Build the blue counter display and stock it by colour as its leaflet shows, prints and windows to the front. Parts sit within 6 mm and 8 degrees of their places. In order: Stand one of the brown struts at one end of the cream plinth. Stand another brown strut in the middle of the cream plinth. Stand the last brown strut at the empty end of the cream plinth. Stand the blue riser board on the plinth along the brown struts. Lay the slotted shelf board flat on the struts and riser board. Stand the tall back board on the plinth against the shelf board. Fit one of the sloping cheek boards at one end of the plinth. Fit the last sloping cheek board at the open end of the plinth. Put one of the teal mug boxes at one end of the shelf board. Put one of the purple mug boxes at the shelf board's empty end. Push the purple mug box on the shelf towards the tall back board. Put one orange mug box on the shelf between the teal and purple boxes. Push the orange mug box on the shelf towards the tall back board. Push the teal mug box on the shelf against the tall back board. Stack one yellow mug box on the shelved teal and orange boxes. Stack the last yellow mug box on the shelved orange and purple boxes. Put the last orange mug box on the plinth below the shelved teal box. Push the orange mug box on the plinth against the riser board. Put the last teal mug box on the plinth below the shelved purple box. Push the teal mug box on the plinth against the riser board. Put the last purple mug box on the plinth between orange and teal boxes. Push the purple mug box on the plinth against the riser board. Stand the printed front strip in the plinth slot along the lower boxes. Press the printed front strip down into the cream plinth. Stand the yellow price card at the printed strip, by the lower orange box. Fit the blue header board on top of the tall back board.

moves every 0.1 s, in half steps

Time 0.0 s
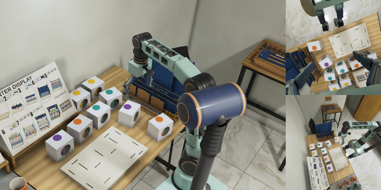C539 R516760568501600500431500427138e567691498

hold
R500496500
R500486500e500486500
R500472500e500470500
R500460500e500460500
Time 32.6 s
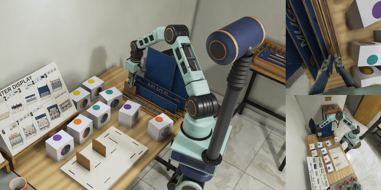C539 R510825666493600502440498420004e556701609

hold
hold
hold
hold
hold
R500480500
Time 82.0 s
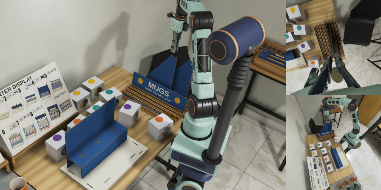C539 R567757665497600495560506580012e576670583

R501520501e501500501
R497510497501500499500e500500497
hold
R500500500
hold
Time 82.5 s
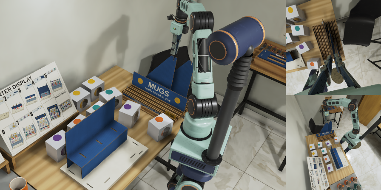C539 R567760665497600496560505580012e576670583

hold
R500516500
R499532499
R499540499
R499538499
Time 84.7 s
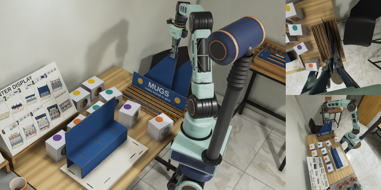C539 R567765665497600497560505580003e576670584

R487420493508500500500
R477396486516498498500
R459388471520492497500
R439400454517482497500
R419426437513466496500
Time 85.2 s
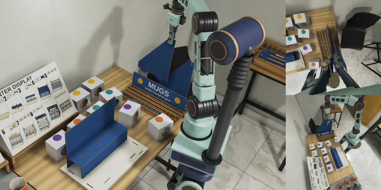C539 R557739659498599510554492584003e576662567

R409456425506456494500
R401478418500448494500
R401490415496446496500
R400494411494448500500
R401494409493450501500
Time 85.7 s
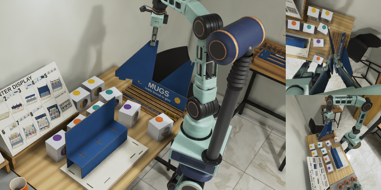C539 R531732636497599510510490599003e576658553

R403496411494452503500
R403496411494452506500
R404496409494454506500
R406496408496452507500
R404498406497450509500
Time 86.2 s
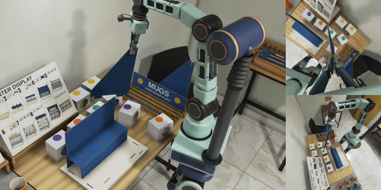C539 R504731611490599503464493593003e575658549

R407498409500452508500
R407498409502452510500
R404498406502450510500
R407498406503452511500
R410500406504452513500
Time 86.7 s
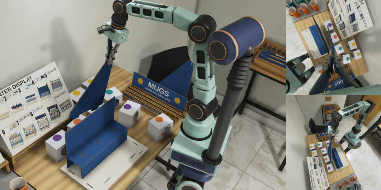C539 R478730586482598499426488567003e569659548

R411500405504452513500e475506509
R410500403507452513500e468508513
R411504405509452511500
R414506399509450511500
R418512395510446510500
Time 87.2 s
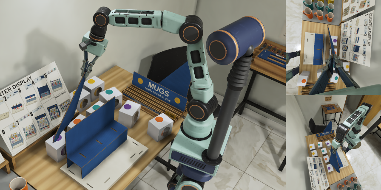C539 R454731559475597496406476525003e559662551

R422516396511442508500
R435524400514440503500
R448532404514438497500
R462540410514438494500
R476548421513438490500
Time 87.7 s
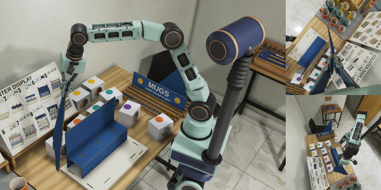C539 R438738534478597494407477471003e539670549

R491554432513440484500
R499562441513442481500
R505570452513448481500
R509574465510456484500e450544488
R508564483504474490500e470528499
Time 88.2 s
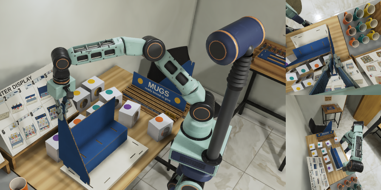C539 R437757516498600500437498423003e522683544

R506552494501490496500e484514502
R503542500e492506503
R500534500500500500500e493506504
R500518500
R500504500
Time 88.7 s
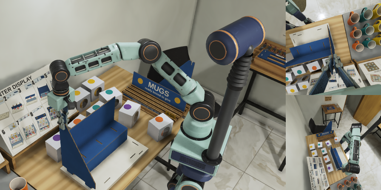C539 R438767515500600500441500420003e520686545

hold
hold
hold
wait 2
R500502503
R500504506501500499500
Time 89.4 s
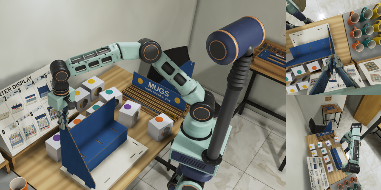C539 R438767516500600500440500420003e520686545

R502506510501500496500
R500506508
R500506506
R500506503
R500508500
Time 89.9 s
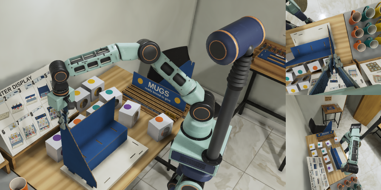C539 R438769517501600501440502420003e519687546

R500508500
R500510500
R500510500
R500512500
R500512500
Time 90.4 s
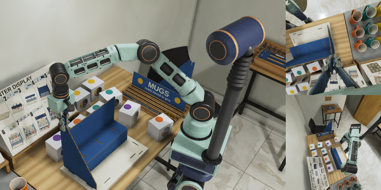C539 R438772517501600501440502420003e519687546

R500510500
R500510500
R501510501
R500508500
R500506500
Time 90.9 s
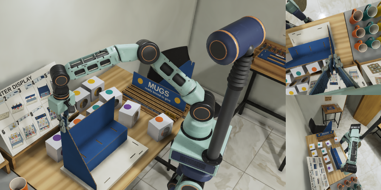C539 R438773517501600501440501420003e518687546

R500500500
hold
hold
hold
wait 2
R500500500500500500510
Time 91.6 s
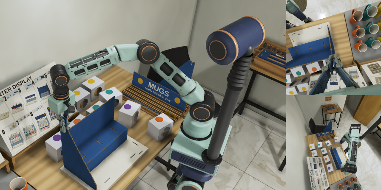C539 R438773517501600501440501420003e518687546

R500500500500500500506
hold
hold
R500490500
R500468500
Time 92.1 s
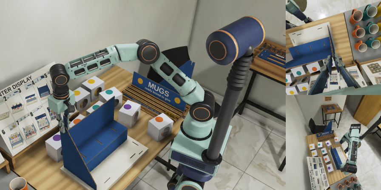C539 R438772518501600501440502420012e519687546

R503454503
R509454506501504499500
R524460524500516497500
R549468550499532499500
R572476576499544499500
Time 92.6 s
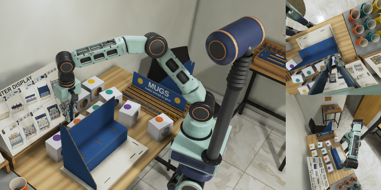C539 R446761525502600500428502431012e526680548

R586482587497552497500
R590488591497556494500
R594492592497556494500
R593494591497556494500
R592494592499558493500
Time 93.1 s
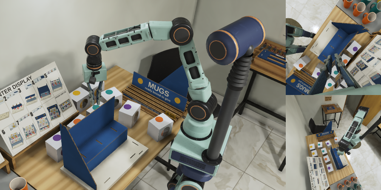C539 R471758551504600496402503478012e551665552

R592496595500558492500
R590496594500554492500
R593496594500554492500
R593496594501556493500
R592496592501554493500
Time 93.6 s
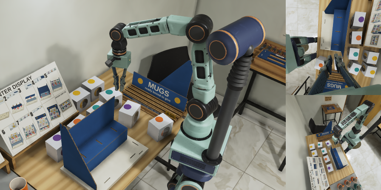C539 R497757576506600492405508532012e568659549

R592496592500554492500
R593496594500556492500
R594494595501558493500
R596494591503556491500
R597494589503556491500
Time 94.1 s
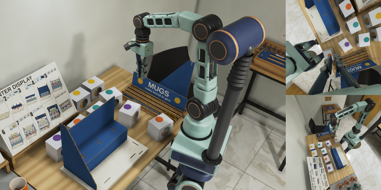C539 R523756601507599488436513576012e575658549

R597494589504556493500
R599492588506554494500
R601492585506554497500
R603492584506556497500
R603492584506558497500
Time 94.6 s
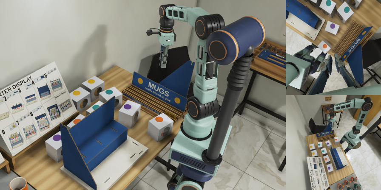C539 R551753625503599489485511598012e578658553

R604492582506558497500e513506532
R603492581507556499500
R604494582506556500500
R600496581506554500500
R600500581504554501500
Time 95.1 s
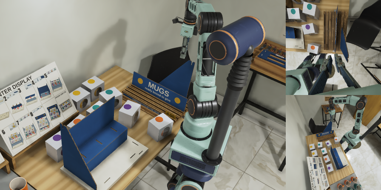C539 R579752647498600492538508592012e581661566

R587510568504548501500
R568524553503538500500
R541532532503524500500
R514532511501510499500
R501524501
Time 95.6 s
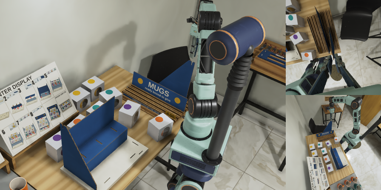C539 R592759657496600494560507580012e582666577

R497512500501500499500
hold
hold
R496514496
R494528494
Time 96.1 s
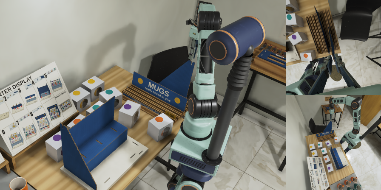C539 R591762657496600495560507580012e582666577

R496532493
R499532496503500500500
R497532497
R497532497
R499530499
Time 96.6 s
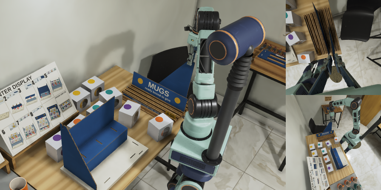C539 R591770656496600496560506580012e581666578

R500524500
R500514500
hold
hold
R500498500500500500488
hold
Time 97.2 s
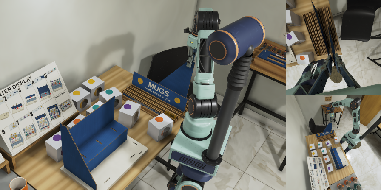C539 R591773656496600496560506580012e581667580

hold
hold
hold
hold
hold
hold
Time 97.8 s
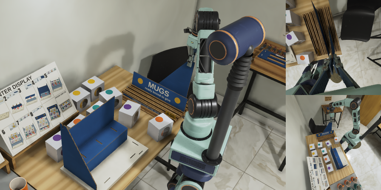C539 R591773656496600496560506580003e581667580

R500478500
R501456501
R500440503503496500500
R493430504507490501500
R479408504517476503500
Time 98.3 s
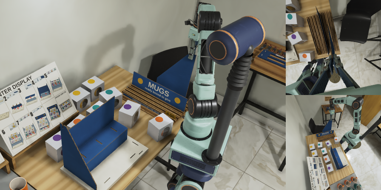C539 R590758657496600500555502583003e582665575

R463392503524460504500
R446404489523446500500
R435428478516440496500
R428456468508436491500
R426476461501436490500
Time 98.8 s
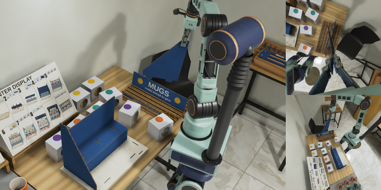C539 R573738651495599512504488599003e583659557

R425492457496438490500
R423500453494436489500
R419504449493434490500
R419504449493436493500
R423504450491438494500
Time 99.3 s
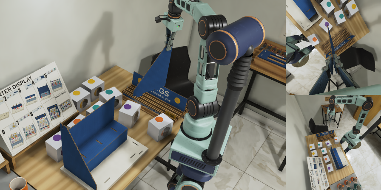C539 R552738638499600505445495583003e581658552

R424504449491436494500
R422504446491434497500
R423504444493436499500
R423506441494436500500
R423506439494434503500
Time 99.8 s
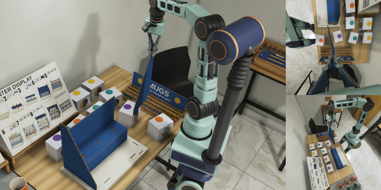C539 R531739623501600499406502535003e578658551

R424504437494436503500
R427504437496436504500
R429506436497434506500
R431508439497434506500
R433514440499434504500
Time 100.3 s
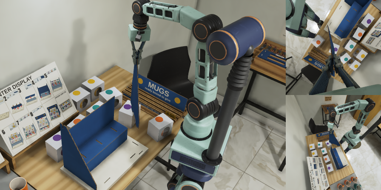C539 R511741606500600496404499473003e575658550

R433524443501436504500
R433536443503436503500
R436544446504438501500e480506517
R443556455504444501500
R456562465501454501500
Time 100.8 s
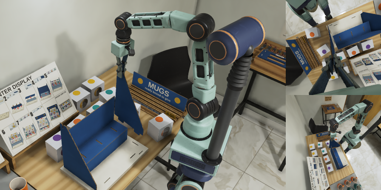C539 R494753592501600499434500425003e569659553

R474560478500472503500
R489554492501490501500
R499542499
R501532501
R501516501
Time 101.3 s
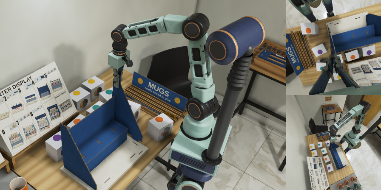C539 R492766589500600500441500419003e565661556

hold
R500500500
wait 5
R501500499
R503502494
R504504490
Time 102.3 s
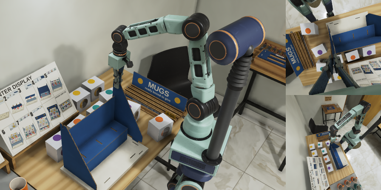C539 R492766589500600500441500419003e565661556

R504504490500502500500
R503504491
R501508496
R500510497
R500510500
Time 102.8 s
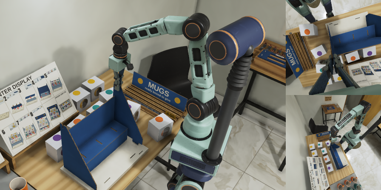C539 R493768587500600500440500420003e565661556

R500510500
R500510500
R500510500
R500510500
R500510500
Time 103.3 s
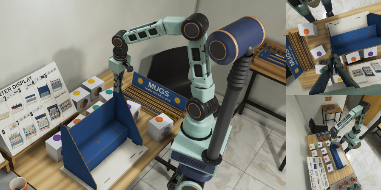C539 R493771587500600500440500420003e565661556

R500512500
R500512500
R500510500
R500508500
R501506501
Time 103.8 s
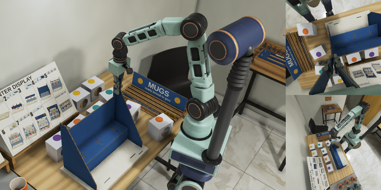C539 R493774587500600500440500420003e564662557

hold
hold
hold
R500500500500500500510
R500500500500500500506
hold
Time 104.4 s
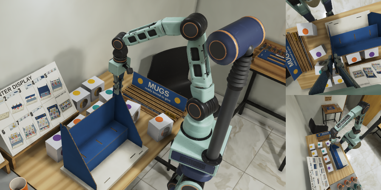C539 R493774587500600499440499420012e564662558

hold
R499498499
R500482500
R500460500
R500450503500498500500
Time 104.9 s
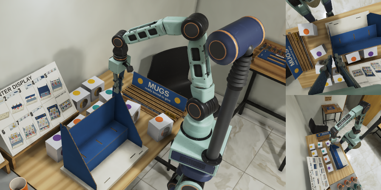C539 R493770587500600500440500420012e565661556

R500452508500494500500
R498456534497482500500
R495462562496468501540
R495490591496456501540
R494522609499444501540
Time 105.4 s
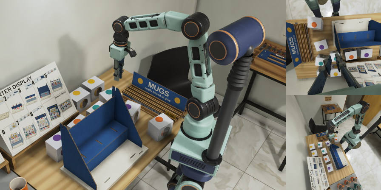C539 R492759600500600497460497408023e564662561

R490558605501440501540
R483584589503442503540
R478598577503442503540
R478604571504444501533
R477608570506444503500e471564578
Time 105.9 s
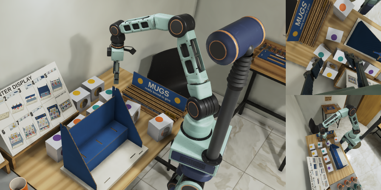C539 R488782624501600497515497401093e554676583

R477606567506444503500
R480608567506444503500
R479606561504450501500
R484600545504462501500
R489586528503474503500
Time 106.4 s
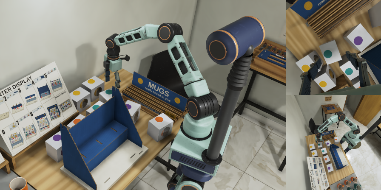C539 R483810641501600499558498419097e546697601

R493562513
R497542503501496501500
R499520499
R499506499
hold
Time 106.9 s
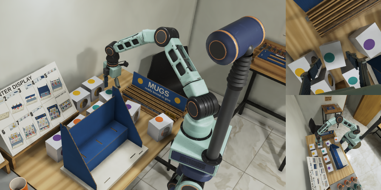C539 R482820643500600499563499423097e544703604

hold
hold
R499500504 B499501500
R496500510 B496503500
R493500516 B494506500
R493500518 B492508500
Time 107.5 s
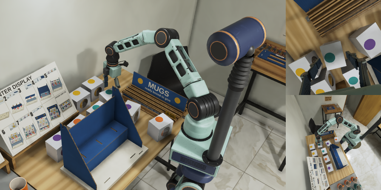C539 R482820643500600499563500423097e545704603

R490500521 B491509500
R490500521 B491508500
R492500520 B492508500
R493500516 B493506500
R494500511 B495504500
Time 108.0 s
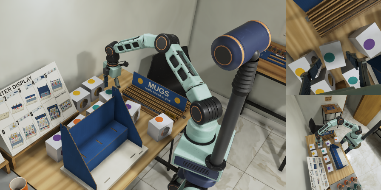C539 R482820642500600499563499423097e545709599

hold
hold
hold
hold
hold
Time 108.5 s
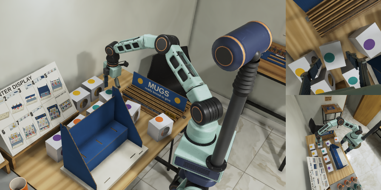C539 R482820643500600500563500423097e545709598

R497520500
R496538501
R496542501
R499532501501498501500
R500518500
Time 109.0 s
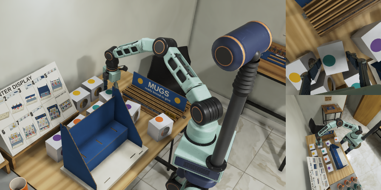C539 R481828643500600500564500423097e544714600

hold
hold
R500500500500500500483
hold
hold
